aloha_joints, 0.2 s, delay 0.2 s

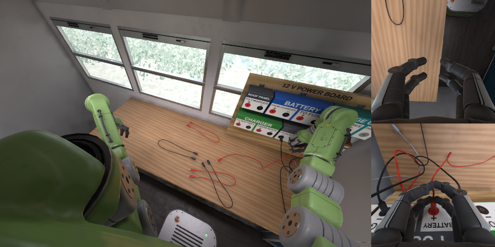R joints 17 46 15 47 130 135 22, 651 -369 215, 4 0 -100, 0 100 0, 0, tips 18 -2 146, 18 6 148, -18 8 147, -18 -8 147. L joints 53 -18 85 48 66 -155 14, 323 525 224, 0 0 -100, -100 -2 0, 26, tips 18 21 147, 18 -21 147, -18 -21 147, -18 21 147. Torso joints 740. Base. Camera 99 31 823, 59 26 -76, 40 -92 0
[0.931, -0.313, 1.489, 0.843, 1.159, -2.711, 0.249, 0.21, 0.018, 0.021, 0.147, 0.018, -0.021, 0.147, -0.018, -0.021, 0.147, -0.018, 0.021, 0.147, 0.298, 0.808, 0.268, 0.821, 2.276, 2.362, 0.390, 0.00, 0.018, -0.002, 0.146, 0.018, 0.006, 0.148, -0.018, 0.008, 0.147, -0.018, -0.008, 0.147, 0.740, 0.000, 0.000, 0.000]

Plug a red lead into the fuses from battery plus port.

[0.923, -0.301, 1.480, 0.837, 1.152, -2.707, 0.253, 0.20, 0.018, 0.021, 0.147, 0.018, -0.021, 0.147, -0.018, -0.021, 0.147, -0.018, 0.021, 0.147, 0.290, 0.906, 0.185, 0.757, 2.341, 2.263, 0.463, 0.00, 0.019, 0.036, 0.113, 0.018, -0.048, 0.091, -0.018, -0.045, 0.094, -0.018, 0.045, 0.094, 0.740, 0.000, 0.000, -0.001]
